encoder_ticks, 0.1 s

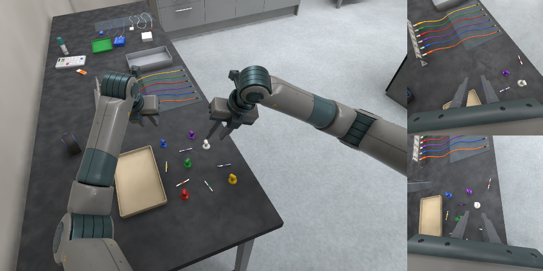R joints 60 17 -55 106 -130 98 -97, 651 4 101, 35 26 -90, -21 -92 -34, 35. L joints 56 23 -34 88 -136 96 15, 784 192 112, 43 -17 -89, -34 -94 2, 34. Torso joints 663. Camera 143 203 682, 65 -20 -73, -35 -94 -5
2725,2242,1426,3252,568,3164,950,35,2686,2312,1662,3051,497,3142,2214,34,663

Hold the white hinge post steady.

2735,2218,1366,3208,503,3150,899,35,2704,2294,1646,3014,479,3145,2221,34,663
